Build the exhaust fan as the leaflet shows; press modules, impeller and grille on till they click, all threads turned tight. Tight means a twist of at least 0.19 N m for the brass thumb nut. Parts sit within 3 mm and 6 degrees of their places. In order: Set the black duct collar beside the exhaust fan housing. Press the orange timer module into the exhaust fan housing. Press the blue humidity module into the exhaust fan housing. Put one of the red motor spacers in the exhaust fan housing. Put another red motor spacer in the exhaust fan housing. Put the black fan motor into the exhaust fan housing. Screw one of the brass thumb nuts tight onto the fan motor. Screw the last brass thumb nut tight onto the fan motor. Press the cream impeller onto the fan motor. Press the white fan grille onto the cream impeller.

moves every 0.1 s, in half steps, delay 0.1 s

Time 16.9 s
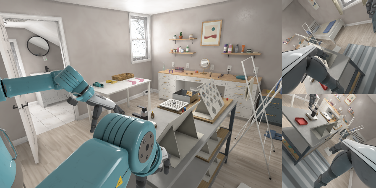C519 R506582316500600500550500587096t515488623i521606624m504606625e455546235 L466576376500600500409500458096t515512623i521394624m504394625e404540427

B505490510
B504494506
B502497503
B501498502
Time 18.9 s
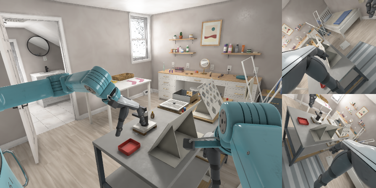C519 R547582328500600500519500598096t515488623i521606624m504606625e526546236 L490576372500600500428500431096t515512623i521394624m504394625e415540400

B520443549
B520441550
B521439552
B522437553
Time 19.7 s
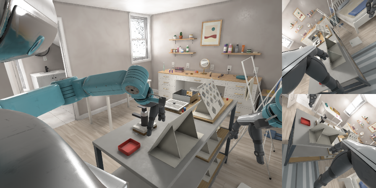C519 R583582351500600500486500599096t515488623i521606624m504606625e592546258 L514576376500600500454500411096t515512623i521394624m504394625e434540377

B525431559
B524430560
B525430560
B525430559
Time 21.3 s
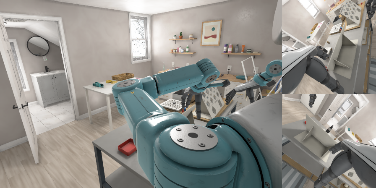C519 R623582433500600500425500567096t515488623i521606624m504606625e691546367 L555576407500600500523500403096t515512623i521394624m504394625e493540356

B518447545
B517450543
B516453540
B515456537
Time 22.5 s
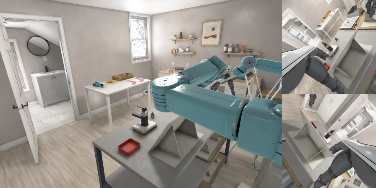C519 R621582472500600500409500542096t515488623i521606624m504606625e705546429 L564576427500600500550500414096t515512623i521394624m504394625e520540360

B504487511
B503491508
B501495505
B501498502
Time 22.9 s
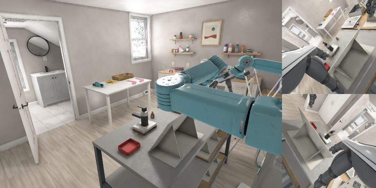C519 R620582475500600500408500539096t515488623i521606624m504606625e706546435 L564576429500600500553500415096t515512623i521394624m504394625e522540361

B501496501
B502490502
B504483503
B506476505
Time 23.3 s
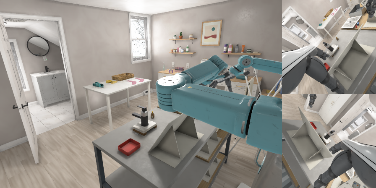C519 R622582478500600500408500539096t515488623i521606624m504606625e708546438 L566576431500600500553500415096t515512623i521394624m504394625e524540363

B507471506
B509466507
B510461508
B511456510
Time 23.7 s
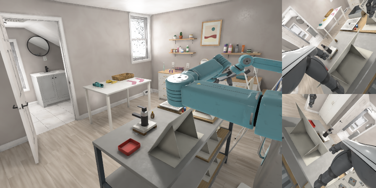C519 R629582489500600500407500537096t515488623i521606624m504606625e716546451 L575576441500600500555500416096t515512623i521394624m504394625e534540372

B512451511
B513447512
B514443512
B515440513
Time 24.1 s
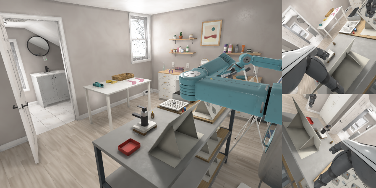C519 R640582506500600500406500533096t515488623i521606624m504606625e728546472 L587576456500600500558500419096t515512623i521394624m504394625e549540386

B516437514
B517435514
B517433514
B518432515
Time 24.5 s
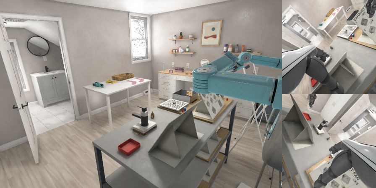C519 R653582528500600500404500529096t515488623i521606624m504606625e742546498 L602576476500600500561500421096t515512623i521394624m504394625e567540405

B518431515
B518431515
B517431515
B517432515
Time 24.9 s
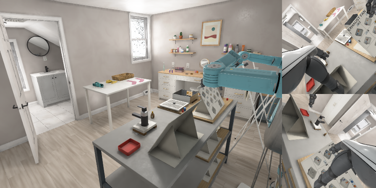C519 R665582553500600500403500525096t515488623i521606624m504606625e756546526 L617576499500600500565500424096t515512623i521394624m504394625e586540425

B517433515
B517435514
B516438513
B515441513
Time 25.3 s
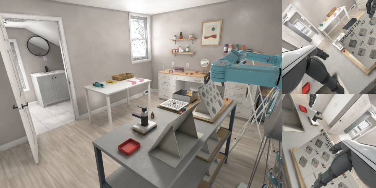C519 R676582576500600500402500520096t515488623i521606624m504606625e768546554 L630576520500600500568500427096t515512623i521394624m504394625e602540445

B514444513
B513448512
B512452510
B511457509
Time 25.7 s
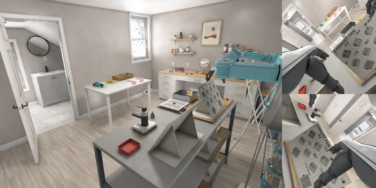C519 R684582595500600500401500517096t515488623i521606624m504606625e776546576 L640576537500600500571500430096t515512623i521394624m504394625e614540461

B510462508
B508467507
B507472506
B505478505
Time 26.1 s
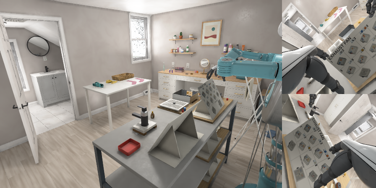C519 R688582608500600500401500515096t515488623i521606624m504606625e781546591 L646576549500600500573500431096t515512623i521394624m504394625e622540473

B504484504
B502491502
B501496501
hold
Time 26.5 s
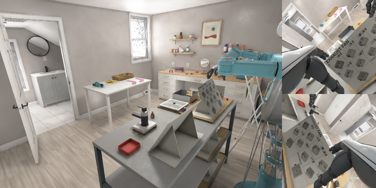C519 R690582612500600500401500514096t515488623i521606624m504606625e783546595 L648576553500600500573500432096t515512623i521394624m504394625e625540476

hold
hold
hold
R517502512500506500500t500505501i500495501m500494500 L483500486500506500500
R537504528500514500500t500511501i500489501m500489500 L463500468500512500500
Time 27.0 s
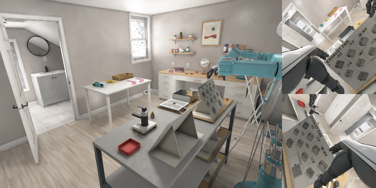C519 R690582612500600500401500514096t515488623i521606624m504606625e784546595 L648576552500600500573500431096t515512623i521394624m504394625e623540474

R563510547500526500500i500488501m500488500 L436500442500520500500
R583518562500534500500t500512500i500488500m500488500 L414500426500526500500
R594534571500538500500t500512500i500489500m500488500 L401502414500530500500
R594548571500538500500t500513500i500489500m500488500 L399502412500532500500e468508361
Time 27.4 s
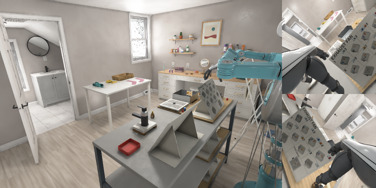C519 R704585623500600500406500534075t515501624i521591626m504592625e797546591 L633576540500600500561500421096t515512623i521394624m504394625e614543452

R587566566500534500500t500513500i500489500m500488500 L400504410500532500500e482504361
R578582559500530500500t500512500i500488500m500488500 L397504412500532498500
R565598550500526498500t500503500i500498500m500499500 L397508412498532498500
R554610540500522498500t501514498i500491499m500496499 L401510414498530500500
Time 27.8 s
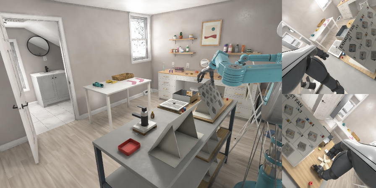C519 R722600636500600500416500555046t515516624i521577626m504577625e805547587 L611577521500600500541500409096t515512623i521394624m504394625e612545425

R543618533502518500500t500501500i500497500m500496500 L414514426500526502500
R533622526502514500500t500503500m500495500 L430516440500522502500
R524624519500510500500t500502500i500497500m500499500 L452518460500516500500
R517622512500506500500t501516497i500489498m500496499e469538509 L470516476500510500500
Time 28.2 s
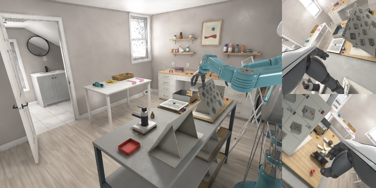C519 R730625642500600500424500565038t515520624i521573626m504574625e803553588 L594580507500600500524500403096t515512623i521394624m504394625e614546414

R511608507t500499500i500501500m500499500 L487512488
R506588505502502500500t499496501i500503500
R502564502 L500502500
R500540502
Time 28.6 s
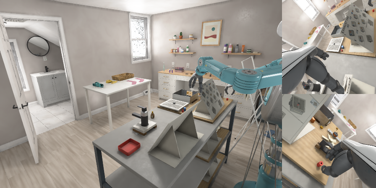C519 R733646644500600499425500567034t515523624i521572625m504573625e797561589 L592582505500600500521500402096t515512623i521394624m504394625e614547413

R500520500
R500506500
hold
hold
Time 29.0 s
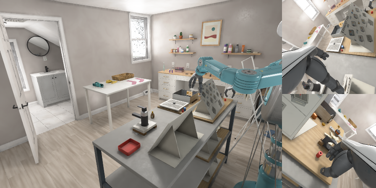C519 R732650644500600500425500567037t515521625i521573625m504573625e796562589 L592582505500600500521500402096t515512623i521394624m504394625e614547413

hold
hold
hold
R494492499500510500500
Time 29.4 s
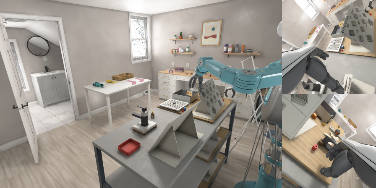C519 R732650644500600500425500567037t515521625i521573625m504573625e796562589 L592582505500600500521500402096t515512623i521394624m504394625e614547413

R486484496500522500500
R474484495500538500500
R466490494500554500500
R458494495500564500500
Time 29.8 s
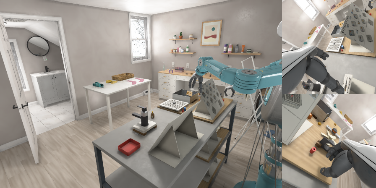C519 R729647643500600500440500580037t515521625i521573625m504573625e795563588 L592582505500600500521500402096t515512623i521394624m504394625e614547413

R458496497502568500500
R462502496502560500500
R468508494500550500500
R478514497500534500500
